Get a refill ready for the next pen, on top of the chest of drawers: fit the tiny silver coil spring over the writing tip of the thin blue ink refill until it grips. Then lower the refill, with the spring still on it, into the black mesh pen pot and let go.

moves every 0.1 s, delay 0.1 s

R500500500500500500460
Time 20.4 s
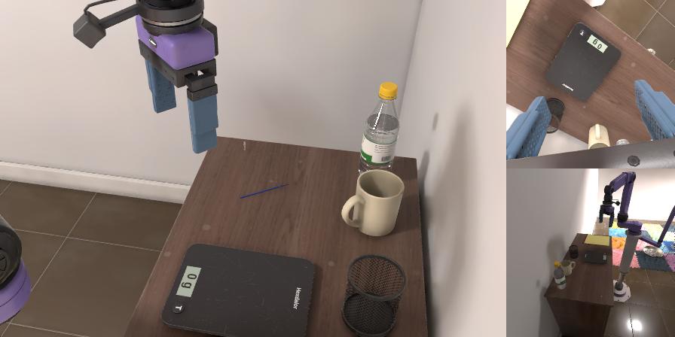C539 R477591385500600500445500583094e430519338

R502506505500499500460
R505514514500499500460
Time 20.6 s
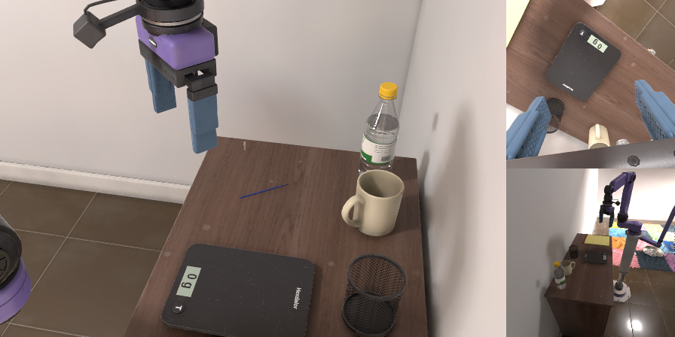C539 R477591385500600500445500583094e430519338

R508523522499496501500
R510530529499491502470
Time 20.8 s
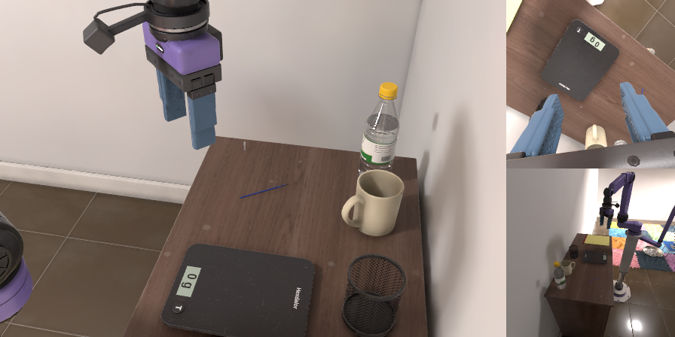C539 R478595389500600500443500582054e432519341

R512534532498484503500
R514536534496477504500
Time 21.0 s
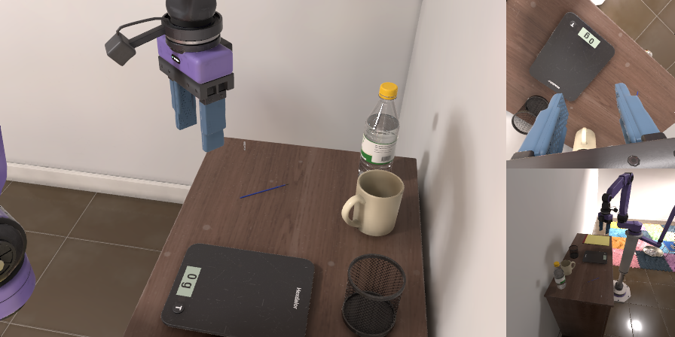C539 R481603396498600498436500577052e438520348

R515537534494470505500
R515536532492464505500
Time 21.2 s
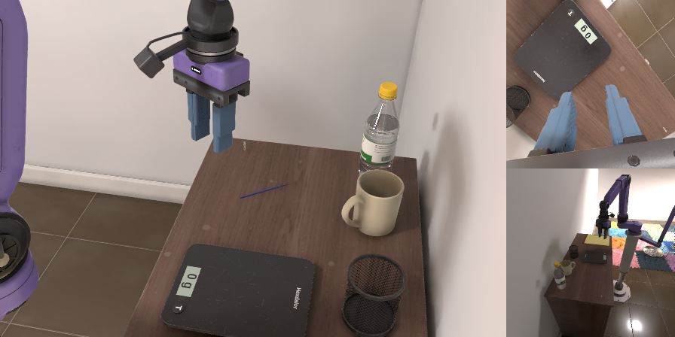C539 R484611403495600493422500563034e446523358

R515533530491461504500
R514530528490459503500
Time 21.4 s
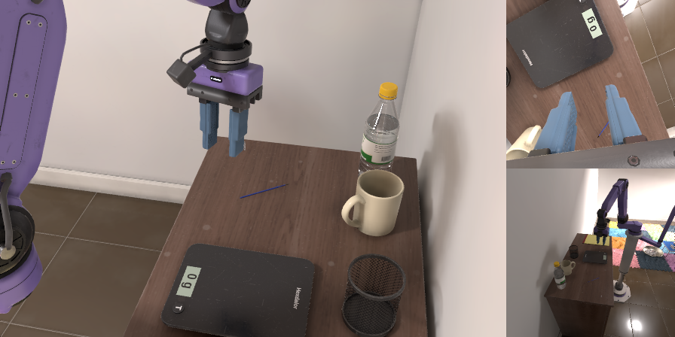C539 R487619410494599485407500538034e453528370

R514528526489457501500
R514526525489456499500
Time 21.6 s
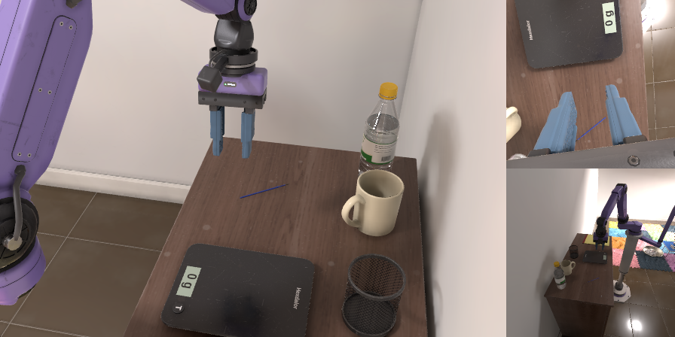C539 R490625416498597475400500506034e457534381

R513524524489456497500
R511522523490455495500
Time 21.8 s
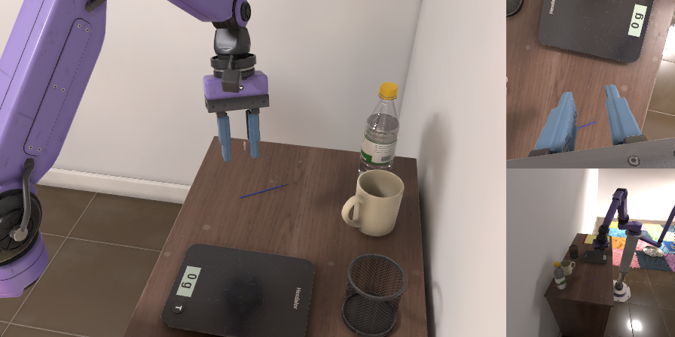C539 R493631422509594468404499473034e458540390

R510521523491455493500e490516520
R509520522491455491500
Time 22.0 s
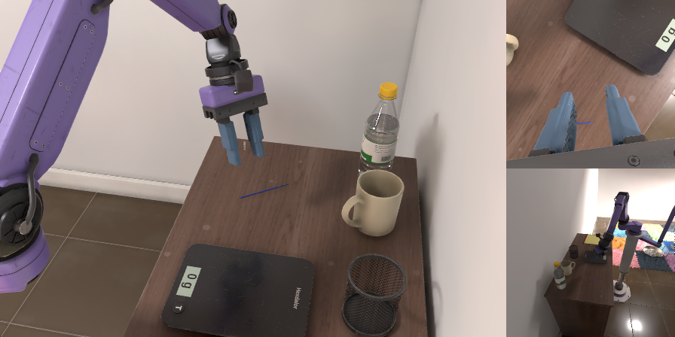C539 R496636427524591467419500442034e457543397

R509519521493455490500
R507519521495455489500
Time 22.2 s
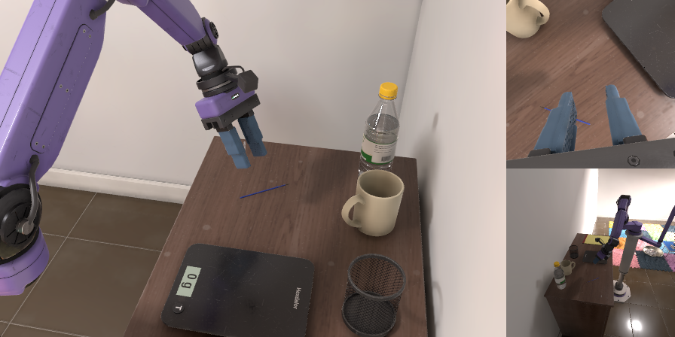C539 R498641432541587472444500417034e455547401

R506518519497458489500
R504517517499461490500
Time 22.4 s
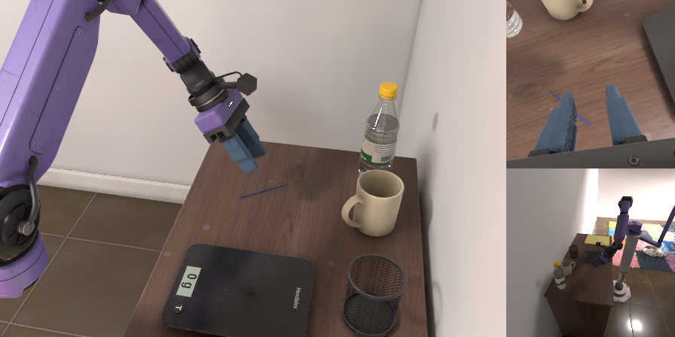C539 R499645437556582485475500403034e452548402

R503516515500464491500
R502515513501468492500
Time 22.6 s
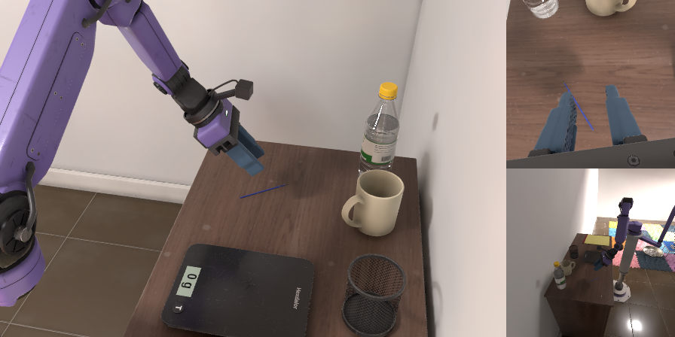C539 R500649440563577502504500400034e451550401

R501515511502474493500
R501515508502482495500
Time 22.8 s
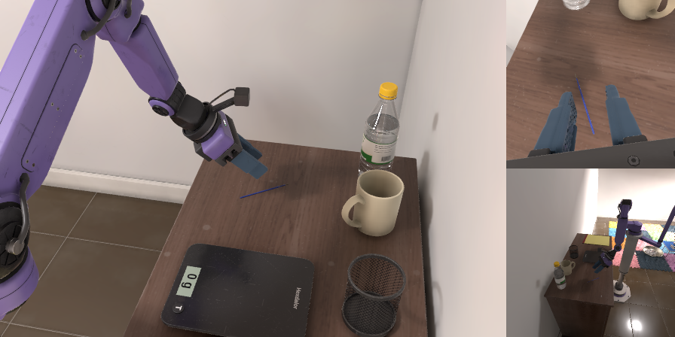C539 R500653443565574518526500404034e451553399

R501513506501490497500
R501507503501496499500
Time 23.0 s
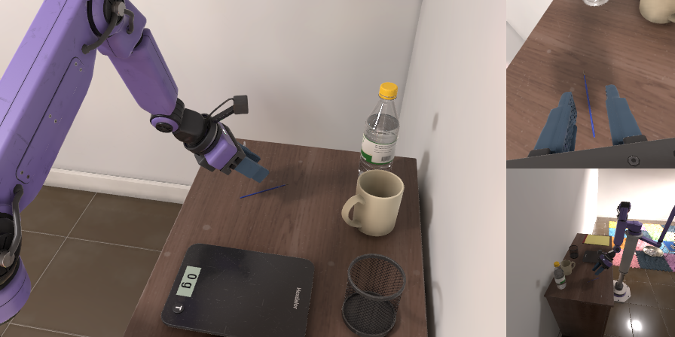C539 R501656444565571526537500407034e451557397

hold
hold
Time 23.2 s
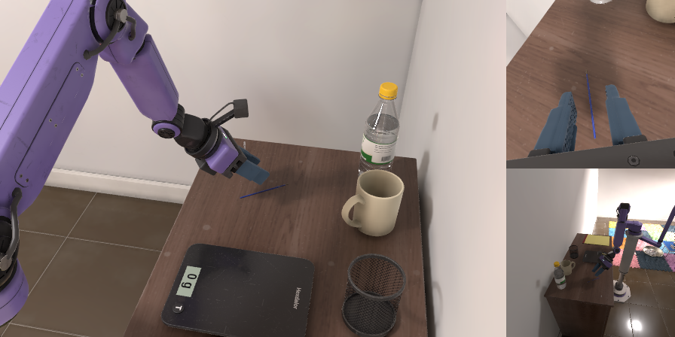C539 R501657445565571528539500408034e452559397

hold
R504507503500500500484
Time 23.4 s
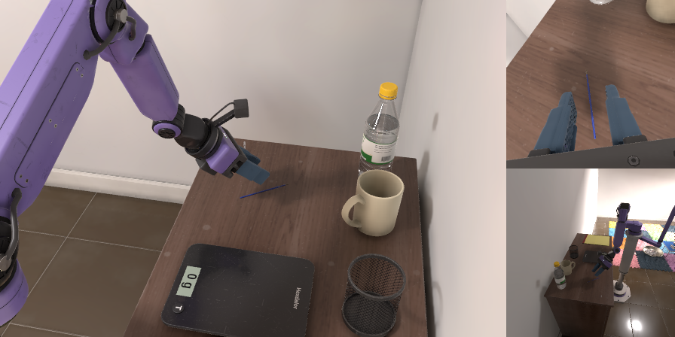C539 R501657445565571528539500408034e452559397

R507515507
R508520508
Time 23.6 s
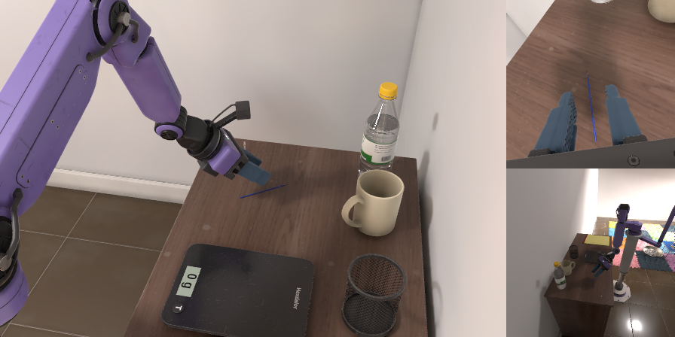C539 R502659446565571528539500408034e452560398

R507521507500501500500
R504518504
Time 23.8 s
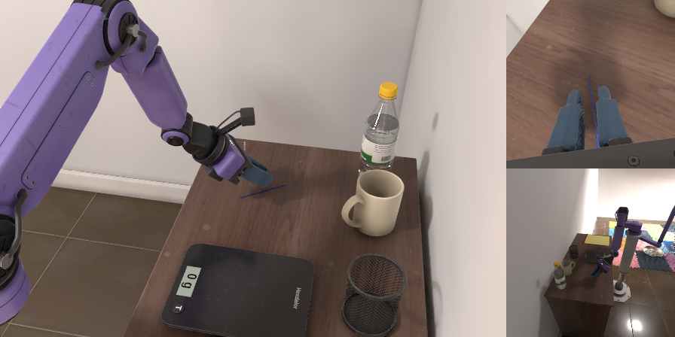C539 R504664448565571527539500408018e454564400

R501513501
R500506500
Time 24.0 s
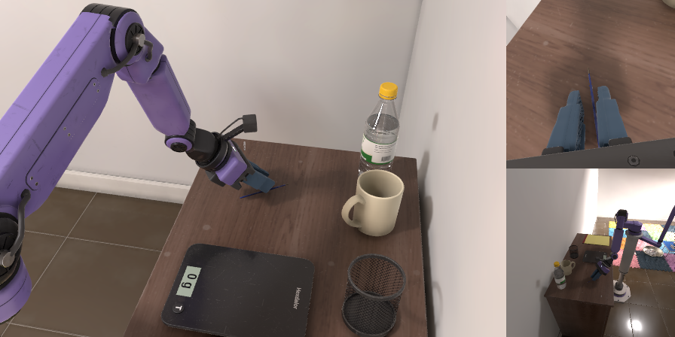C539 R504668448565571527538500408018e455568402

hold
hold
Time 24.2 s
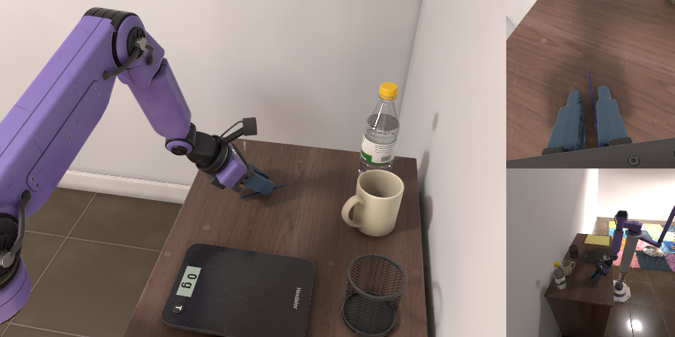C539 R504669449565571527538500408018e455570402

R500501500
R500502500
hold
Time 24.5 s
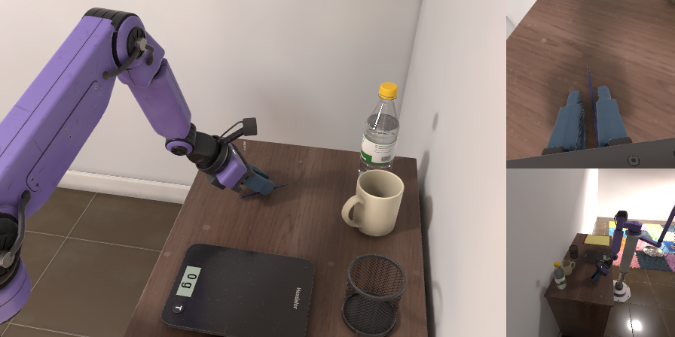C539 R504669449565571527538500408018e455570402

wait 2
R500501500
R500502500
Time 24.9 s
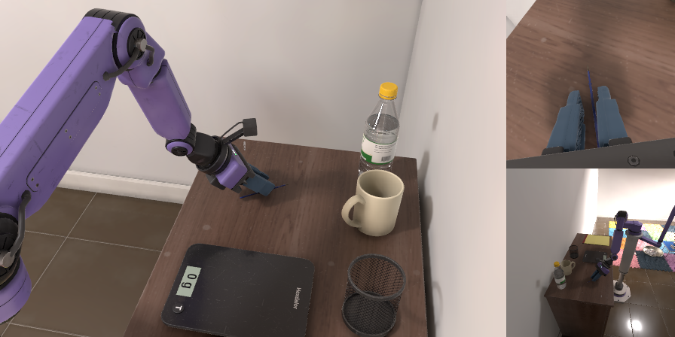C539 R504669449565571527538500408018e455570402

hold
hold
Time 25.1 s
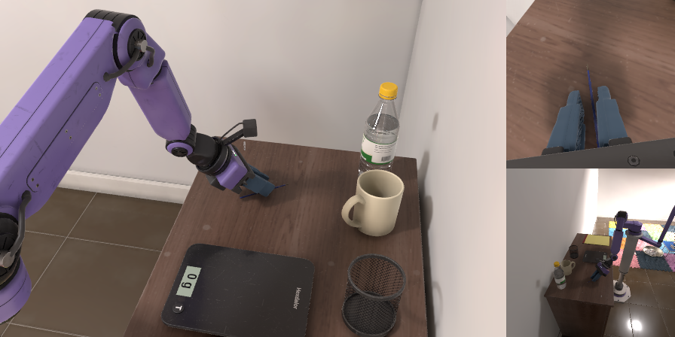C539 R504670449565571527538500408018e455570402

hold
R500501500
R500502500
hold
hold
R500502500500500500482
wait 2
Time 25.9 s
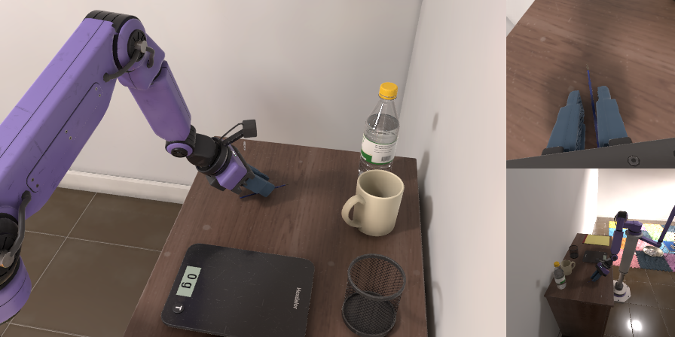C539 R504670449566570527538500408018e455571402

hold
hold
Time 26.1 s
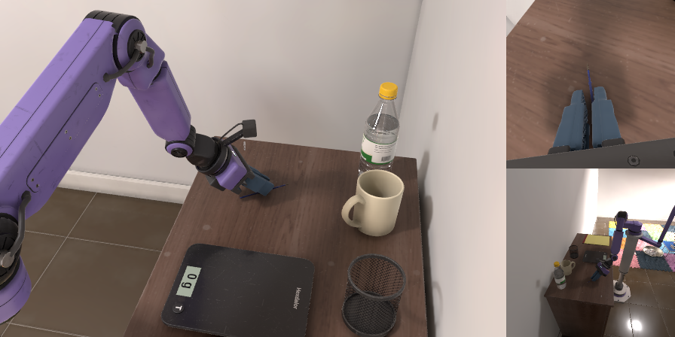C539 R504670449566570527538500408002e455571402

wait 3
R497495505
R493489511500502501500
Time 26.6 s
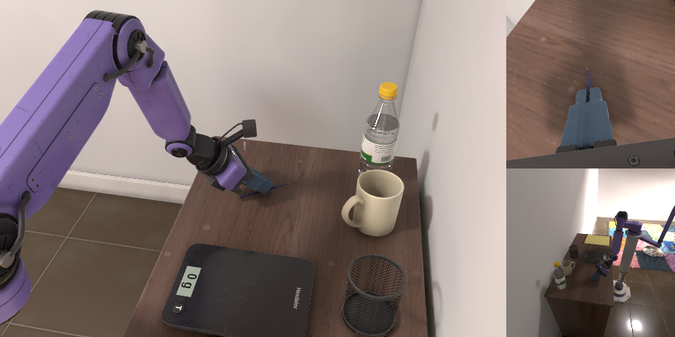C539 R504670449566570527538500408002e455571402

R487487519500506500500
R483488526500509499500
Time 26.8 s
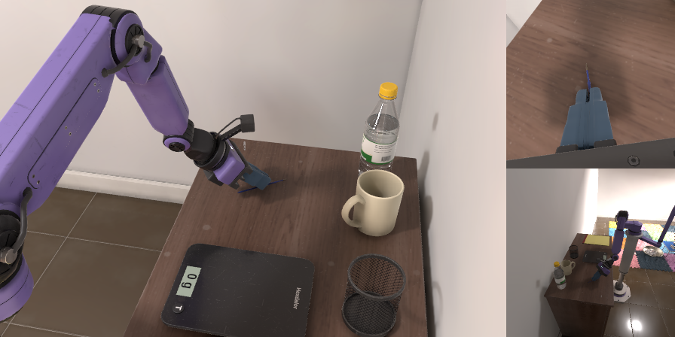C539 R503667451565571527537500407002e454569404

R478489534500513500500
R475490538500516500500
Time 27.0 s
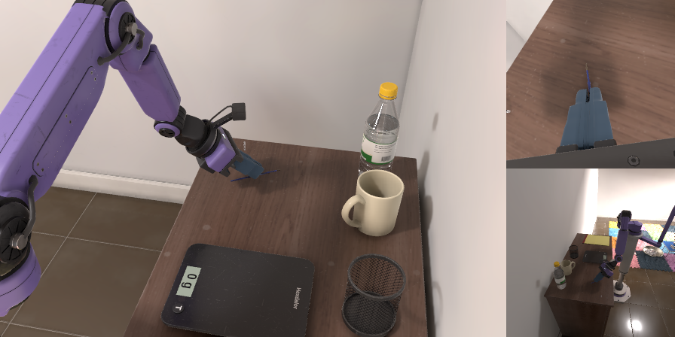C539 R499665457567570522531500405002e450567409

R473493540499517500500
R473496540500517500500e477519535
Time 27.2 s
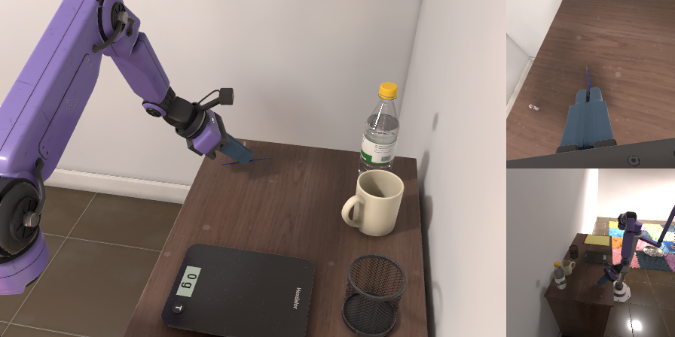C539 R493662465569571514519501402002e445568418

R475497537500515500500
R479500530500512500500
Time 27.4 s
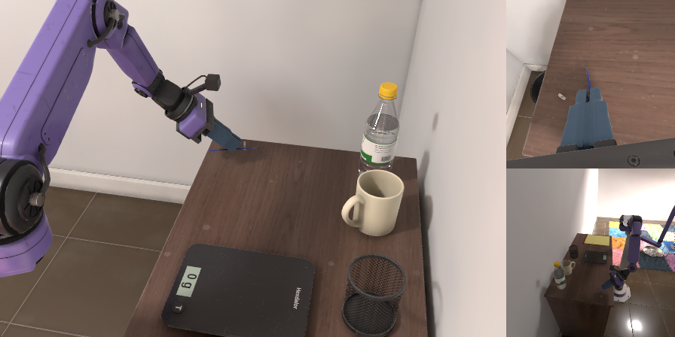C539 R487661474571571504506500400002e440572426

R485503524500508500500
R492504518500504500500
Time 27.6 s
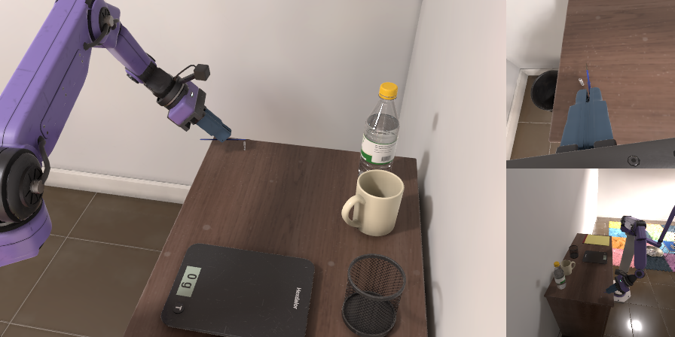C539 R482661481570571497496500400002e436577432

R497503509
R499501503
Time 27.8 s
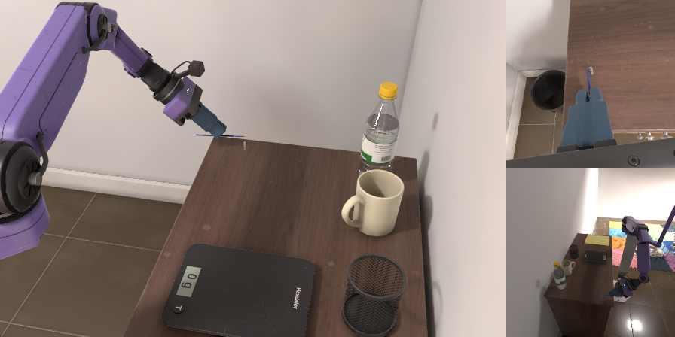C539 R480662485570571494492499400002e434580436

R500500501501500500500
hold
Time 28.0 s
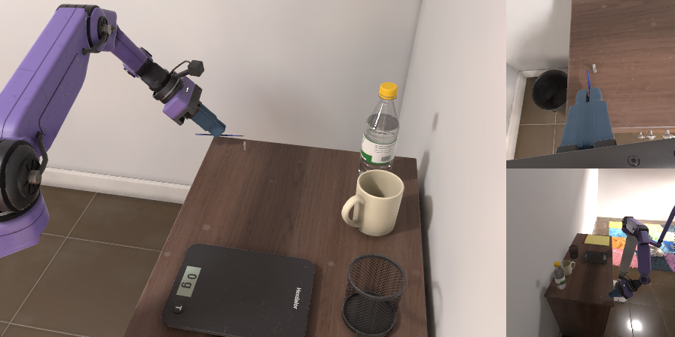C539 R480662486570571494492500400002e434581436

R501501500
R503505499
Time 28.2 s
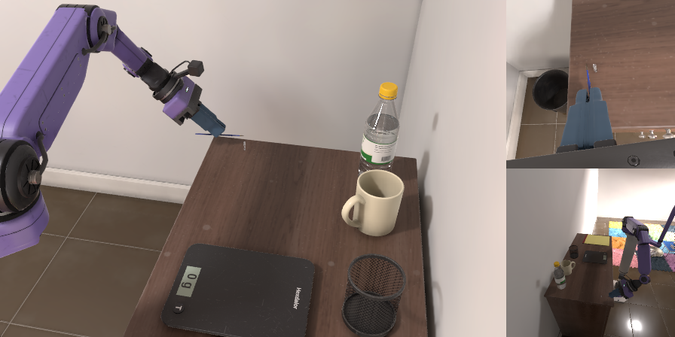C539 R480662486570571495492500400002e434581436

R507509498
R511512498
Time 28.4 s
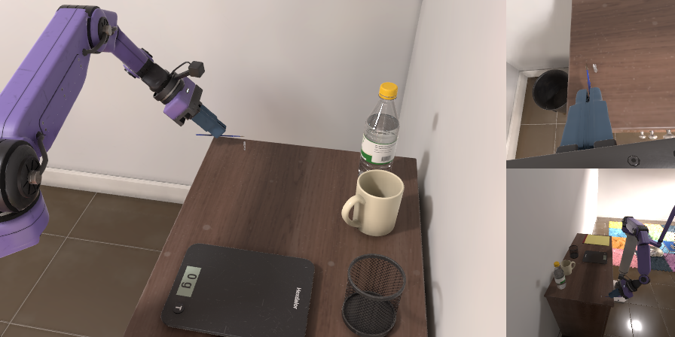C539 R481663486570571495492500400002e434582436

R513513498
R514511498
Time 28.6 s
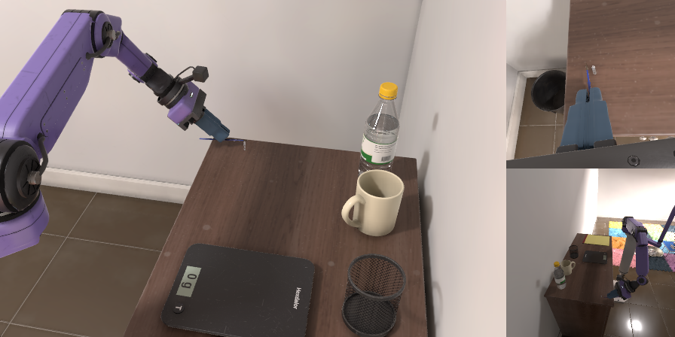C539 R483666485570571495492500400002e436584436

R514507499
R512503499
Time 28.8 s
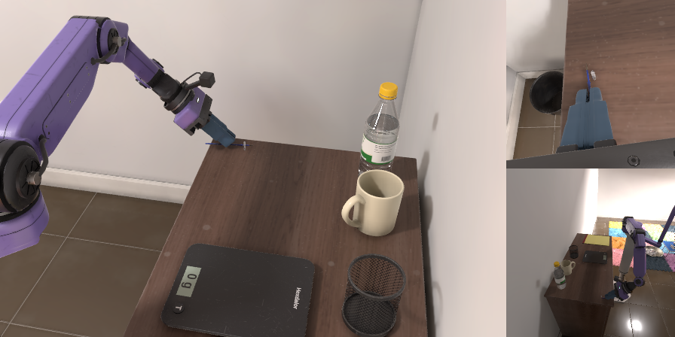C539 R486669485570571495492500400002e438586436

R508501499
R507500500
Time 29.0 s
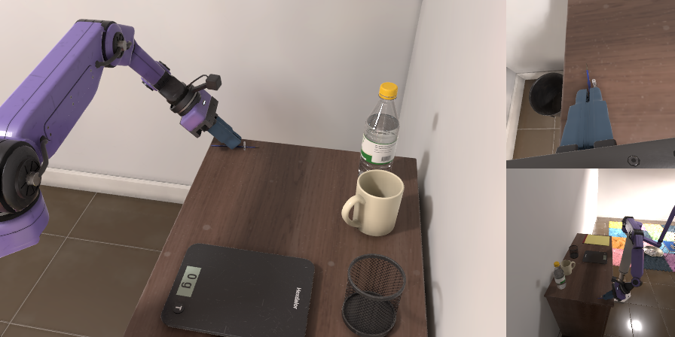C539 R489669485570571494492500400002e439587436

R506500500
R505500500
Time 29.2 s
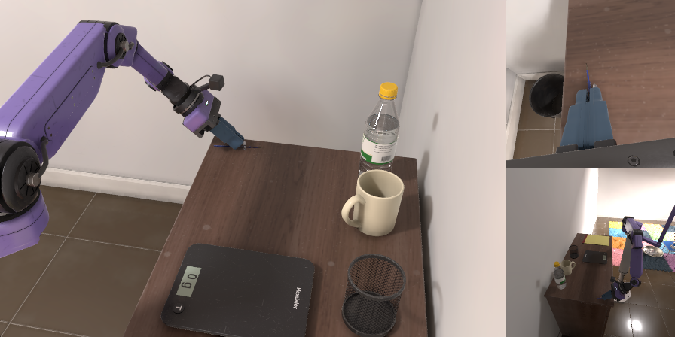C539 R490670485570571495492500400002e440587436

R504500500
hold
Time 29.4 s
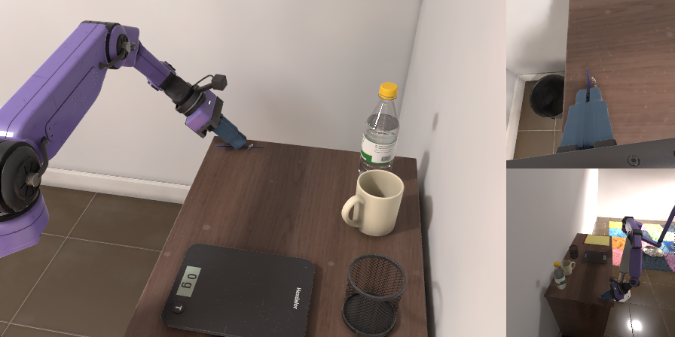C539 R492669485570571495492500400002e441588436

hold
R494499500
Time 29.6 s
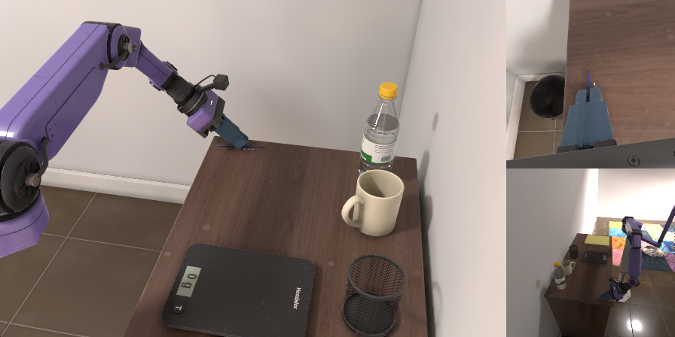C539 R492669485570571495492500400002e441588436

R487499501
R479499502
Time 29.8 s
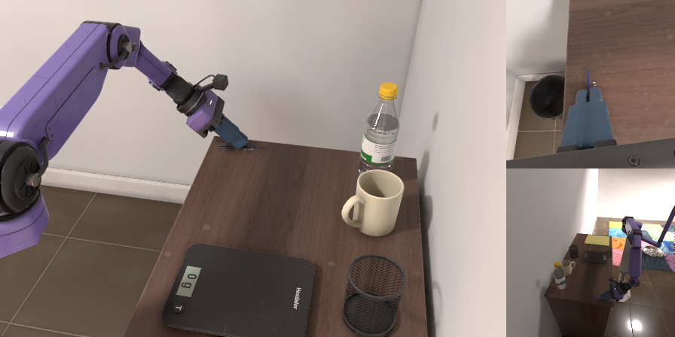C539 R491669485570571495492500400002e441587436

R475499502
R479500501
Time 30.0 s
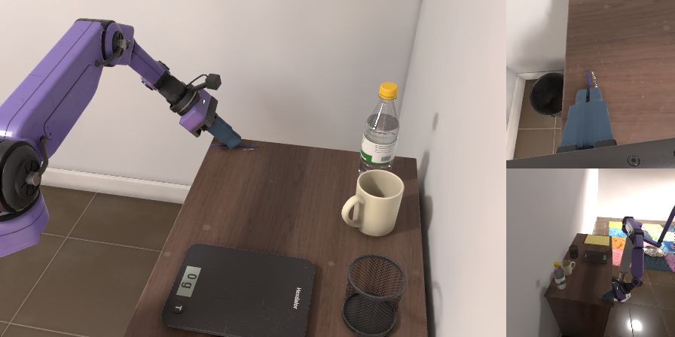C539 R487669485570571495492500400002e438586436

R487501501
R493503501
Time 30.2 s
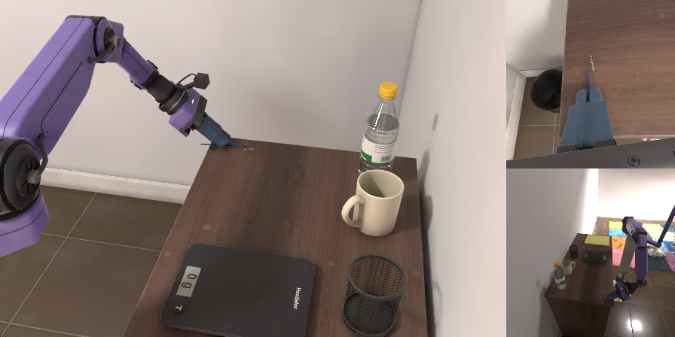C539 R482669485570571495492500400002e435585437

R497504500
hold
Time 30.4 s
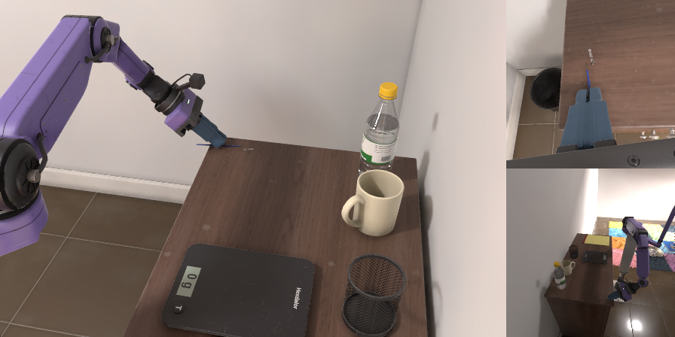C539 R480670486570571495492500400002e434586437

hold
R497500500
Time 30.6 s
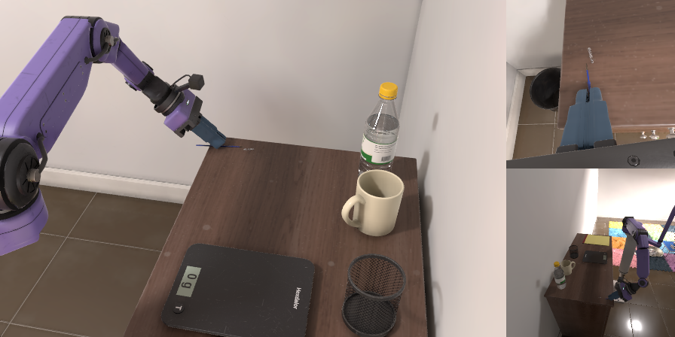C539 R480670486570571495492500400002e434586437

R493499500
R495498498500498501500
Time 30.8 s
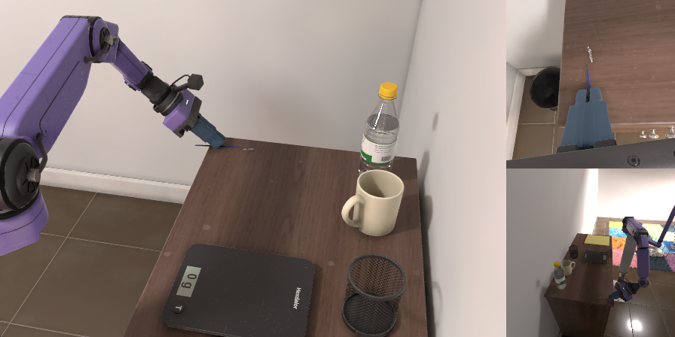C539 R479670486570571495492500400002e434586437

R499499495500496503500e504493491
R502500493500496503500e505492490
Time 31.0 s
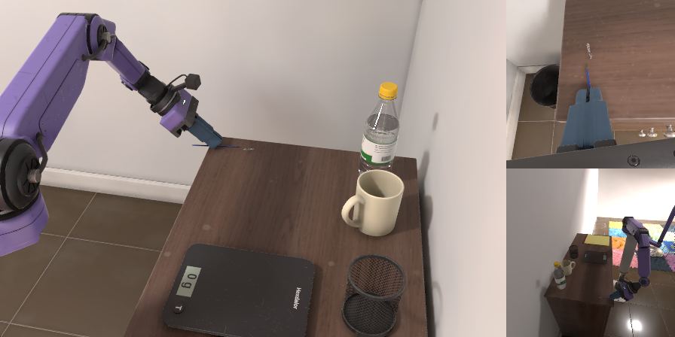C539 R478669485570572496494500400002e433585437

R501500494500496502500
R500500496500497501500
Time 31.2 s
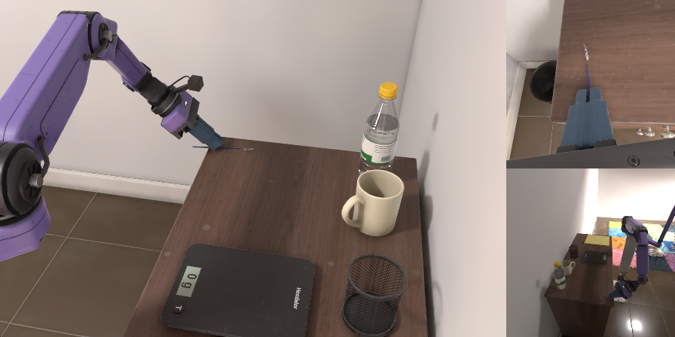C539 R478669483568573498497500400002e434583435

hold
R502500499
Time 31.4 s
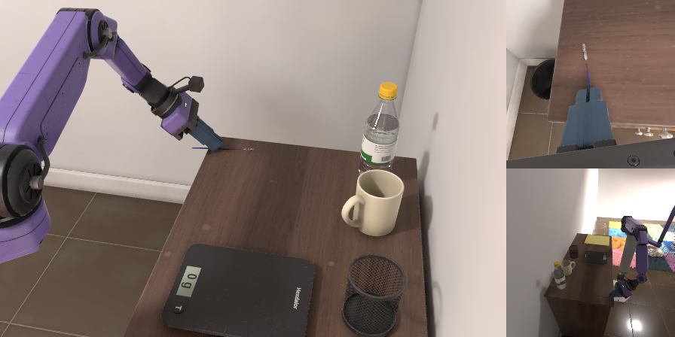C539 R478669483568574500499500400002e435581434

R503500500
R504500500
